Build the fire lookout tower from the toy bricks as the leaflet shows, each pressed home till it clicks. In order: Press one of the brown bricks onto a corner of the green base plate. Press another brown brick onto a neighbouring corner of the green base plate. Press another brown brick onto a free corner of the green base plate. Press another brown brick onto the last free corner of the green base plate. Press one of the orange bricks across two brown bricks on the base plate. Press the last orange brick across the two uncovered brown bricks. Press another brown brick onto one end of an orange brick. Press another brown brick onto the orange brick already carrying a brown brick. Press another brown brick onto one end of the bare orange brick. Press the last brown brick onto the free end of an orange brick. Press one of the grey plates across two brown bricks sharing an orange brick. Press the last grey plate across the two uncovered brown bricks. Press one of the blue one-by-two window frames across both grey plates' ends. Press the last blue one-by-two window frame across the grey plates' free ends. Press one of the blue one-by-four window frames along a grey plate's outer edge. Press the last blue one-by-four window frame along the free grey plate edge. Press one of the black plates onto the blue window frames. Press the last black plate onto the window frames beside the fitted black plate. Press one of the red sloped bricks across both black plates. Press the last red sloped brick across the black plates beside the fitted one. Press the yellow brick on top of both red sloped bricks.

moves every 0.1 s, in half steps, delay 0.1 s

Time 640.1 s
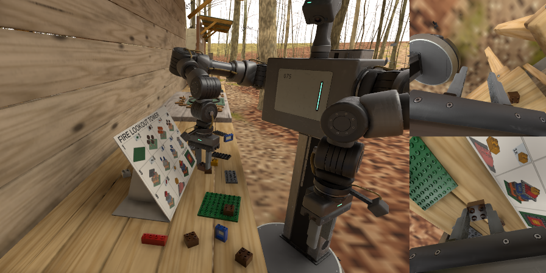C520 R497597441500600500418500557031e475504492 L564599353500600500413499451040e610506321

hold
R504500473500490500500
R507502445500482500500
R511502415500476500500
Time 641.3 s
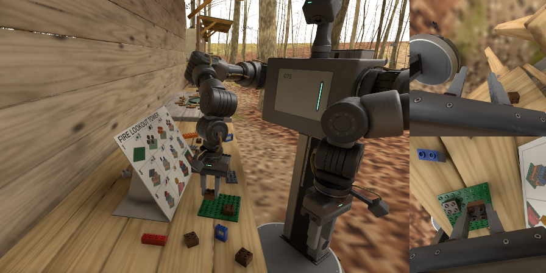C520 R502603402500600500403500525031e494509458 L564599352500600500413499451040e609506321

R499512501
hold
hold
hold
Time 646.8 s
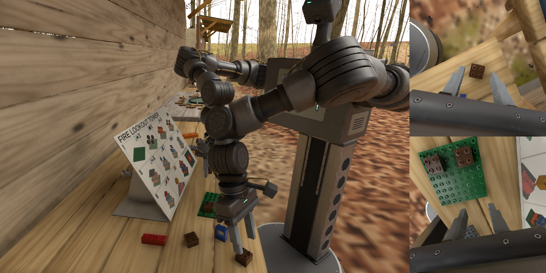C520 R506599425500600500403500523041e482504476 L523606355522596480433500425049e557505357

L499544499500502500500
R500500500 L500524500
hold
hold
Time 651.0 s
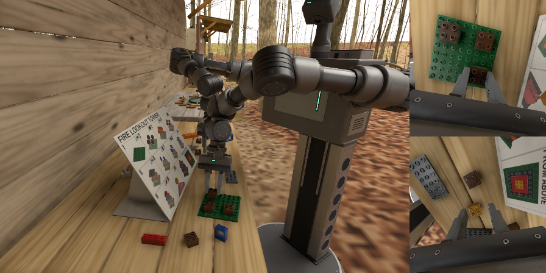C520 R505599479500600500403500523041e471503521 L505610417493595471403499523030e540507399

L500504497e500514489
L501502499e500508494
L503500503e500502500
L501500504e499506504
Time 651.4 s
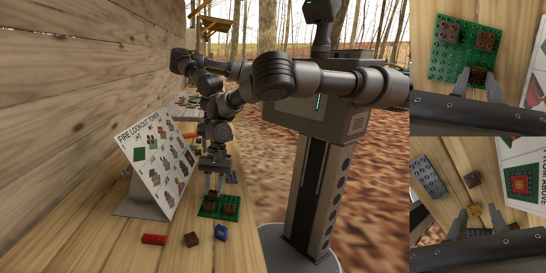C520 R505599479500600500403500523041e470504521 L505611416492595471403499523030e540510397

L499500504e499506504
L497502500e499504504
L497504497
L500512497
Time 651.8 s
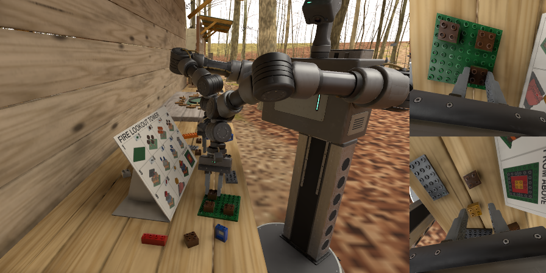C520 R505599479500600500403500523041e470503521 L505611417493595471403499523030e540510398

L501520499
hold
hold
L501508499
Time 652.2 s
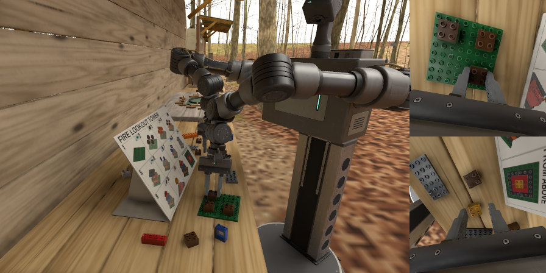C520 R505599479500600500403500523041e470503521 L505612417492595471403499523031e540511398

L501502499
hold
hold
hold
R500500500500502500509 L501500499501500499510
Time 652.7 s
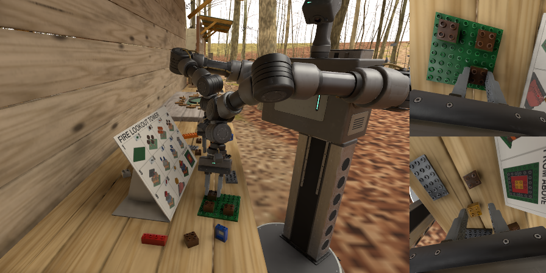C520 R505599479500600500403500523041e470504521 L505612417492595471403499523030e540511398

hold
hold
hold
R500498494500496500500 L500486500
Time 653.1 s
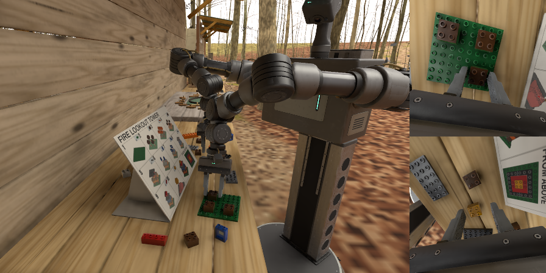C520 R505599479500600500403500523050e470504521 L505612417493596471403500523040e540511397

R499498487500490500500 L500460497
R496498479500486500500 L497436480504500499500
R496500473500486500500 L493426453508500497500
R496500467501486501500 L487426428514500497500
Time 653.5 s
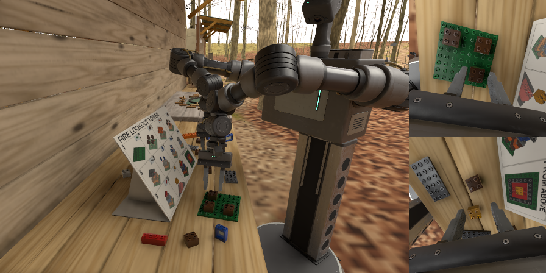C520 R504599476500600500401500517050e470503520 L505603414493596473403500523040e541506395

R496502465501484501500 L485430414514500497500
R494506466500484500500 L483432409514500497500
R494510472500484500500 L483434409513500496500e540454435
R494516480500488500500 L485434411513500496500
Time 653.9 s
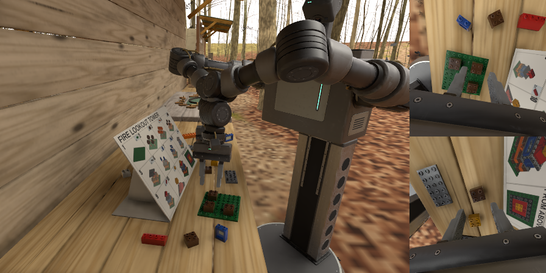C520 R503599469500600500400500506050e471504513 L502589397495598482403499523040e548496378

R497522486500490500500 L485434411513500496500
R500522492500494500500 L485436414514500497500
L485440417514500497500
L487448431513500496500
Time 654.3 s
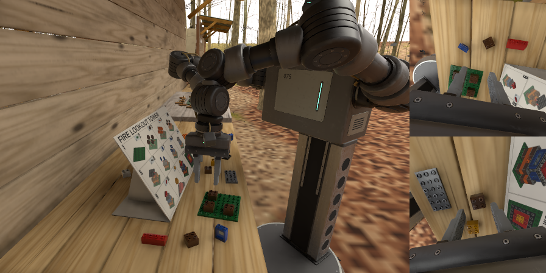C520 R502603466500600501400500500050e471507510 L498576380498600492403500523040e555488368

L490460448511500497500
R499500501 L493474467510500499500
L497488483
hold
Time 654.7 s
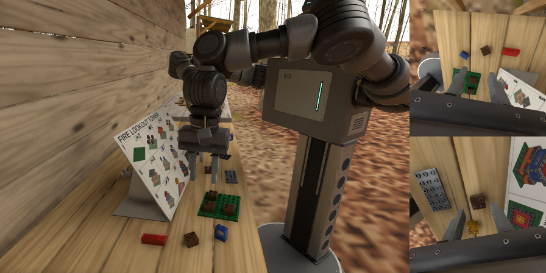C520 R502603466500600500400500500050e471508510 L497569370500600500403500523040e558485365

hold
hold
hold
R500526500500498500500
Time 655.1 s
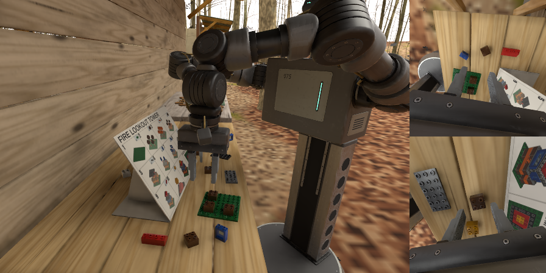C520 R502603466500600500400500500050e471508510 L497569370500600500403500523040e558485365

R500552503
R500558503e496546496
R499544501e497528497
R500524500
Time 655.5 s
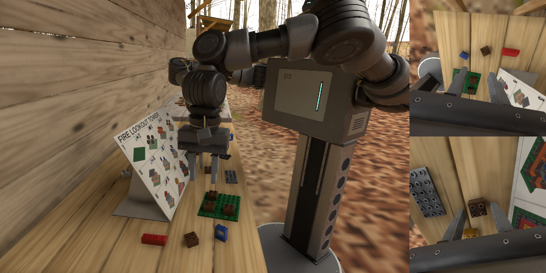C520 R502612467500600500400500499050e470514509 L496569370500600500403500523040e558485365

R501510499499500501500
R501500499
hold
hold
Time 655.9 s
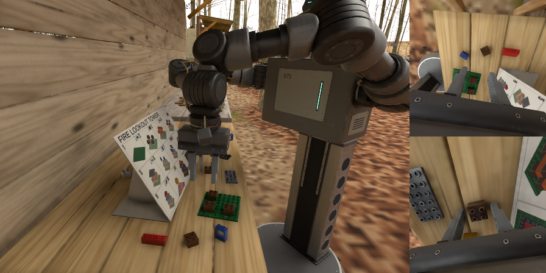C520 R502615467500600500400500499050e470516509 L497569370500600500403500523040e558485365

hold
R500500500500500500460
R500500500500500500460
R500500500500500500460
R500500500500500500464
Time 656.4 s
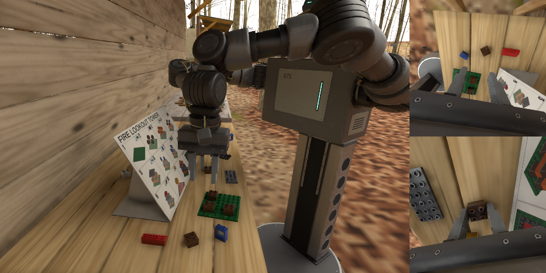C520 R502615467500600500400500499031e470516509 L497569370500600500403500523040e558485365

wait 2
R501496499
R503476494500502500500
R506456483500504500500
R517452452500508500500
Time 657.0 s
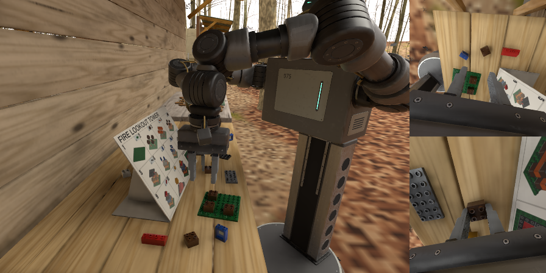C520 R502613466500600500400500499031e470515509 L496569370500600500403500523040e558485365

R528462421500510500500
R537474401500510500500
R537480395500510500500
R538482397500512500500e537482404
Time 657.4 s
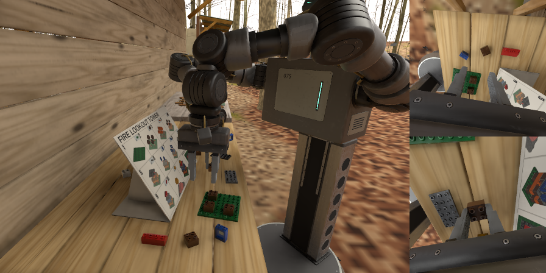C520 R507605453500600500400500505031e473509495 L497569370500600500403500523040e558485365

R538482397500512500500
R537482398500512500500
R537482398499512499500
R534492404499510499500
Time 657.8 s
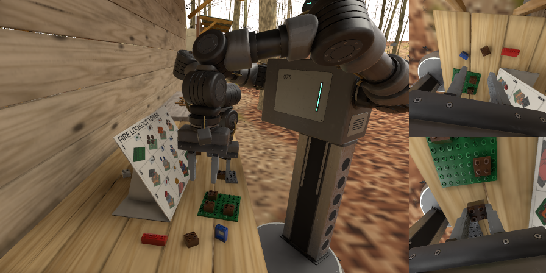C520 R515601432500600500401500514031e482507475 L497569370500600500403500523040e558486365

R531502415499510501500
R521522445499510501500
R510534473
R501528493
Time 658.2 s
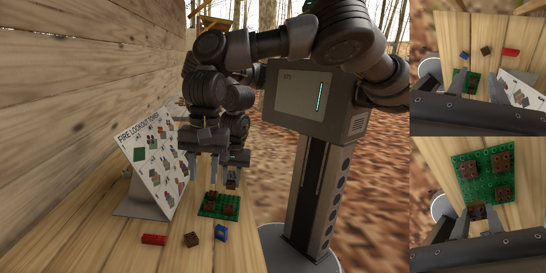C520 R521602415500600500402500521031e491508462 L497569370500600500403500523040e558486365

R499510499500502500500
hold
hold
hold
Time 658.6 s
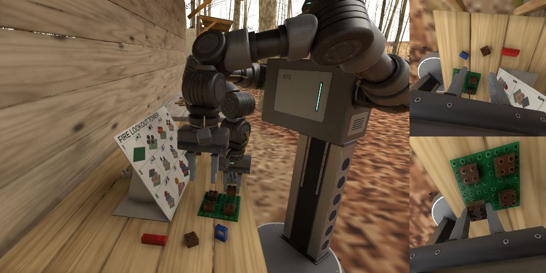C520 R521605414500600500403500523031e492511461 L496569370500600500403500523040e558486365

hold
R500512503
R500524503500498500500
R501528501
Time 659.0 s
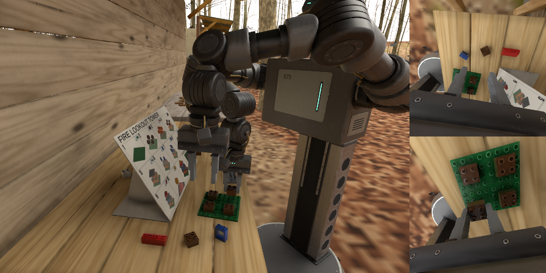C520 R521606414500600500403500523031e492512461 L497569370500600500403500523040e558486365

R500524500
R500520500
R500514500
R499506501
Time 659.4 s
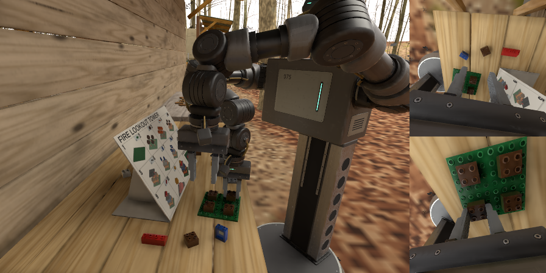C520 R521611414500600500402500522031e492516460 L497569370500600500403500523040e558486365

R499502501
hold
R503500503
R503502500
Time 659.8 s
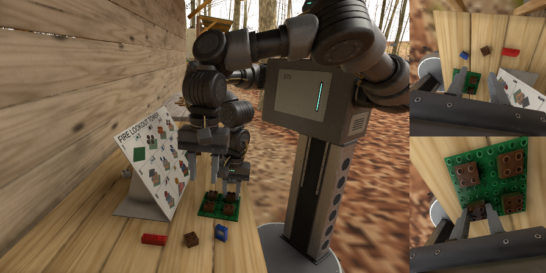C520 R521612414500600500402500522031e492516460 L497569370500600500403500523040e558486365

R503502497
R501500496
R497502497
R497510500
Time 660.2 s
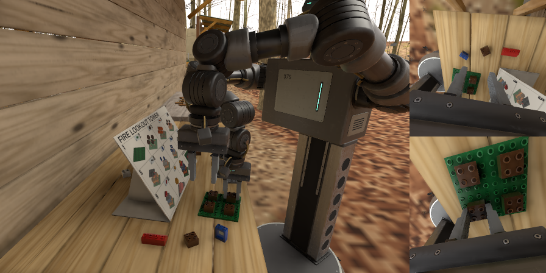C520 R521612414500600500402500522031e492516460 L497569370500600500403500523040e558486365

R500518503
R500518503
hold
R500508503
R500502503
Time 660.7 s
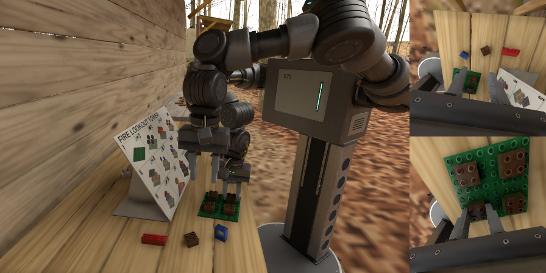C520 R521613414500600500402500522031e492517460 L497568370500600500403500523040e558486365

hold
hold
hold
R500500503500500500510
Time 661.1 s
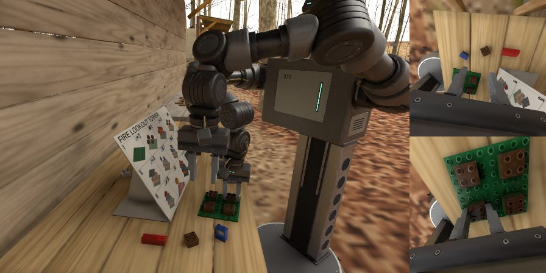C520 R521613414500600500402500522031e492517460 L497569370500600500403500523040e558486365

hold
hold
hold
R501488499 L506488503
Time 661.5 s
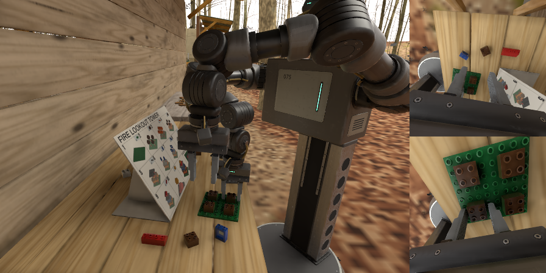C520 R521613414500600500402500522041e492517460 L497569370500600500403500523040e558486365

R501464499 L513466510
R506442514e493452513 L523438517
R513432541e484444527 L531416523e531430509
R520434565e480432537 L535406524e538420516
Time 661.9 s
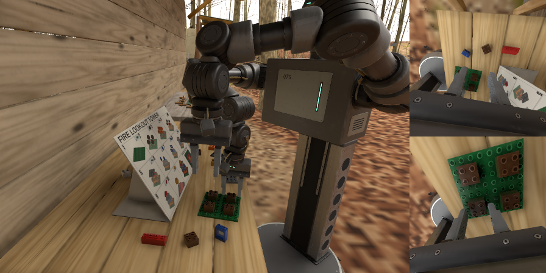C520 R521607415500600500402500522041e491512461 L499563371500600500403500523040e560481365

R525442582e484430541 L534410523e537430517
R525450585e484438541 L528424520e531444517
R525458579 L521442513e525452520
R520464568 L514462509e517464517
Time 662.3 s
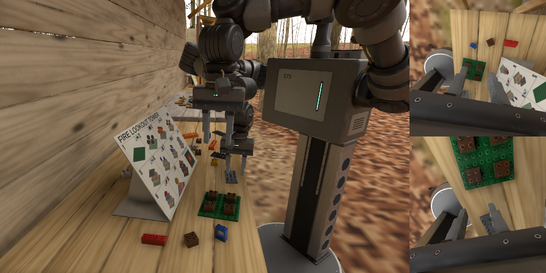C520 R526595430499600499402500522041e488499469 L505545376499600500403499523040e568467368

R515472555 L507482504
R510482535
R506492514
L499502499
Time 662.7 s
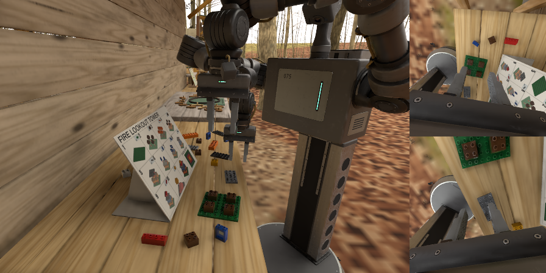C520 R529589441499600499402500522041e486494474 L507540377500600500403500523040e571462369

R500500500
hold
hold
hold
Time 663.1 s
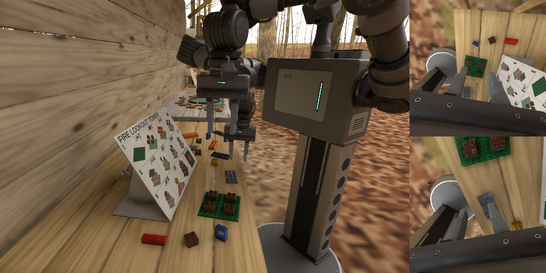C520 R529589441500600500402500522041e486494475 L507540377500600500403500523040e571462370

B501500498
B503500492
B506500484
B509500475
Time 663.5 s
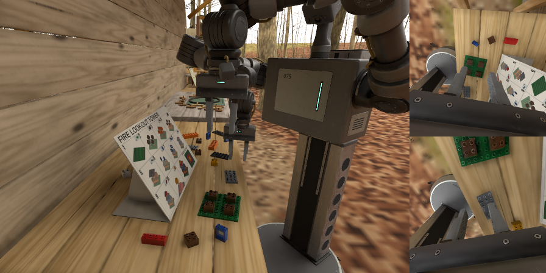C520 R529589442500600500403500523041e485494475 L506540377499600500403499524040e569462370

B512500466
L496500502 B515499458
R499500502 L497500503 B518499450
B520499444
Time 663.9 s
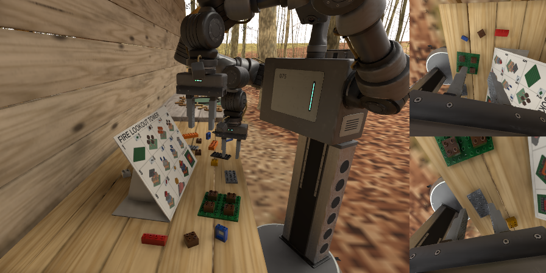C520 R522589448500600500405500532041e482494485 L493540386499600500406499533040e555462372

B522499439
L499500502 B524498433
B526498427
L498500504 B528498424
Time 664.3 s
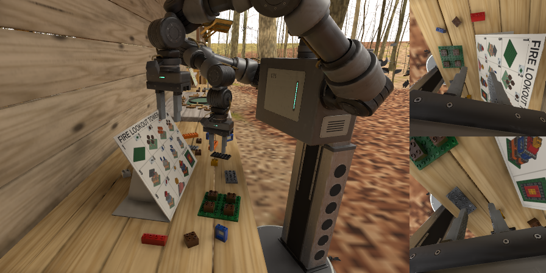C520 R510589461500600500413500549041e477494505 L470540405500600500413500550040e528462380

B529498423
R501500503 B529498420
B529498417
B529497418
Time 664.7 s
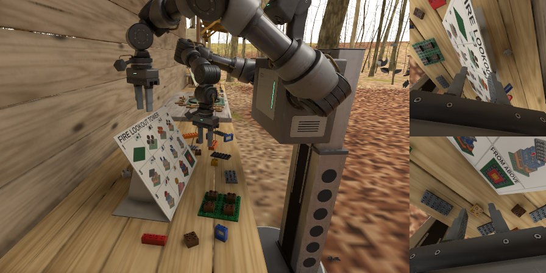C520 R498589480500600500427500568041e477494531 L446540436500600500427500569040e497462398

B530497417
B529498420
B528498424
B527498426
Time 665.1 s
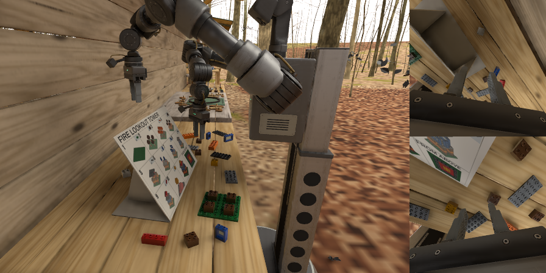C520 R491589504500600500446500584041e483494558 L430540473500600500446500584040e470462424

B525498430
B523498435
B522498440
R500500498 B519498448
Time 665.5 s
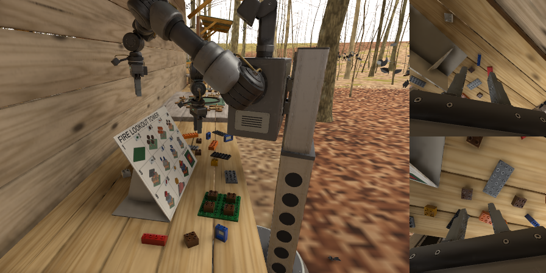C520 R490589524500600500465500594041e494494579 L423540507500600500466500594040e453462450

B516499455
L501498496500500500500 B513499464
B511499470
B508499478
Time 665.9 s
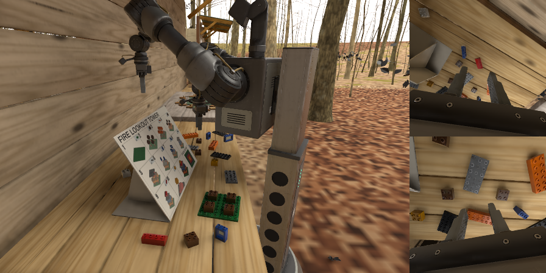C520 R491589537500600500478500598041e502494591 L423540530500600500479500598040e444462469

L499500498 B505499486
R499498498 L499500496
hold
hold
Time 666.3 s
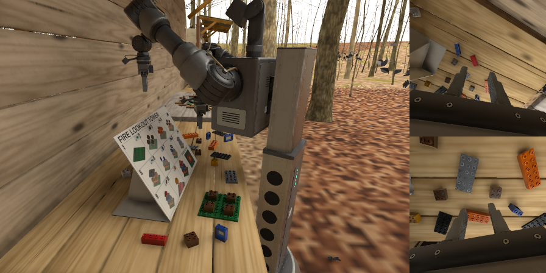C520 R492589542500600500482500598041e505494594 L423540537500600500483500599040e442462475

hold
hold
hold
hold
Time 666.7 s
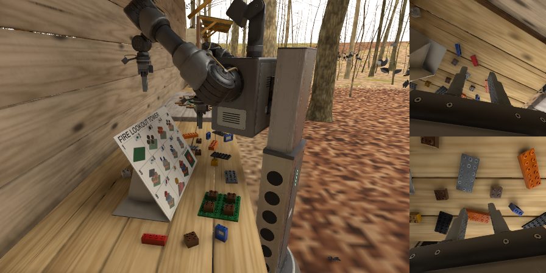C520 R492589541500600500482500598041e505493594 L424540536500600500483500599040e442462475

hold
R490504523500494500509 L507508495500516500509 B500500500
R478512552500486500500 L512520493500532500500
R467518578500482500500 L518530491500540500500
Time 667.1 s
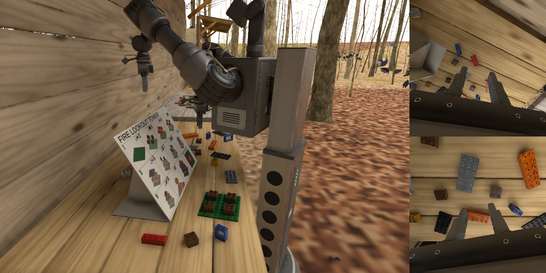C520 R491589542500600500481500598041e506494595 L424540536500600500487500599044e442462475

R460520594500482500500 L521536487500540500500
R457522602500482500500 L524540484500540500500
R457522602500482500500 L527544481500540500500
R461528591500482500500e528516532 L529548480500540500500
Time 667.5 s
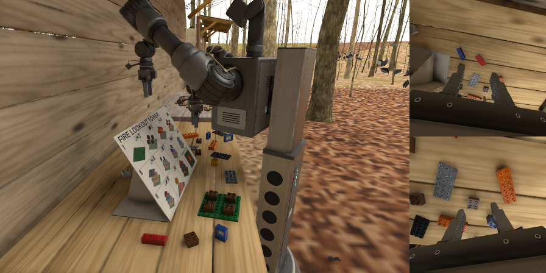C520 R484593560500600500469500595050e514498606 L428548534500600500515500599049e439464472

R467534578501484502500 L529550480500540500500
R477542550501486502500 L529550480499540498500
R488542524501490502500 L529548480499540498500
R499530507 L529548480500540500500
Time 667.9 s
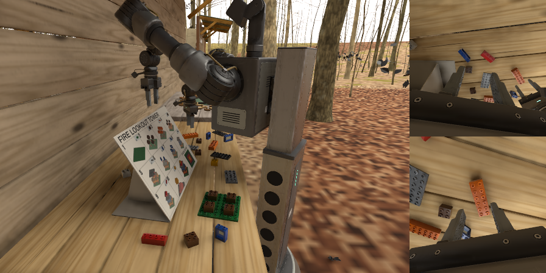C520 R477599576500600500458500591050e518502611 L434558530500600500542500591049e435466470

L529548480500540500500e493512499
L529548482500540500500e494512502
L529548482500540500500e493514505
L529548482500540500500
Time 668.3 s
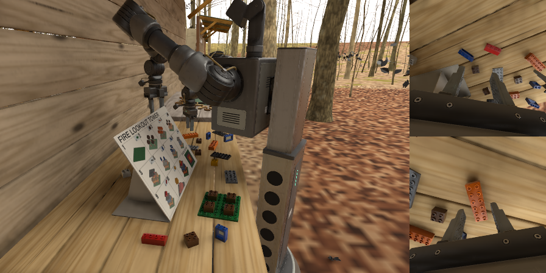C520 R477603577500600500456500590050e518505611 L439568526500600500566500575049e433469470

L529548480500540500500
L529548480500540500500
L530550479500540500500
L530550479499540498500
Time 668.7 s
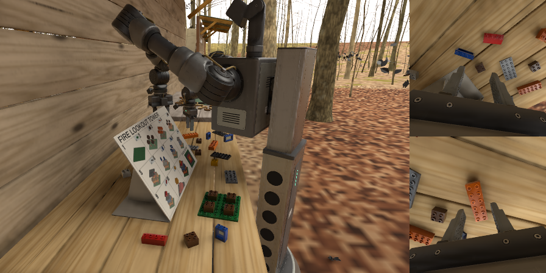C520 R477603577500600500456500590050e518505611 L445577522500600500584500554049e432473472

L529548482499540498500
L527548482500540500500
L526548483500540500500e497524520
L526548483500540500500e497526520
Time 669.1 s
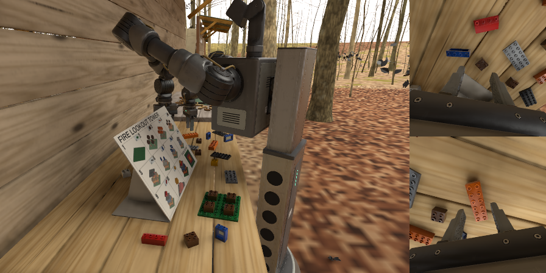C520 R477603577500600500456500590050e518505611 L451587518500600500596500528049e430479475

L522546485500540500500
L517542489500540500500e485544510
L510538492500538500500e481548506
L507536495500532500500e485540506
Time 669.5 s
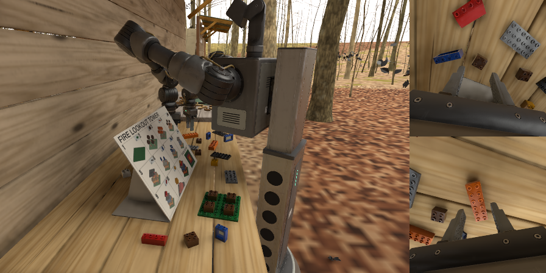C520 R477603577500600500456500590050e518505611 L456597515500600500600500499049e429485479

L504532499502524499500e495528509
R500500500 L502522499
L500508500500504500500
hold
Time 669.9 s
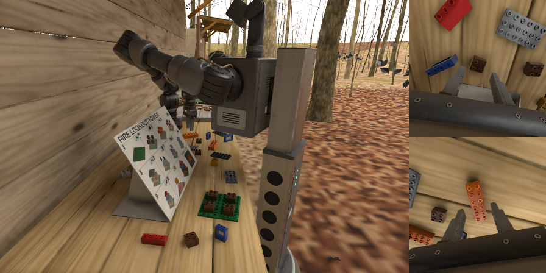C520 R477603577500600500456500590050e518505611 L456603515500600500598500482049e427492480

hold
R503528501500498500500 L501526502500512500500e487538501
R504554500 L501550502500522500500e483564505
R504562500 L501558502500518500500
